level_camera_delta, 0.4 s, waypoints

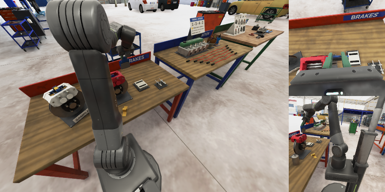R -160 343 732, -32 81 49, 84 0 54, 27. Base. Head -36 47. Camera 713, 0 73 68, 100 0 0

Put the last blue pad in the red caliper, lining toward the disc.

R390497425500500500473 B500500500 E501500
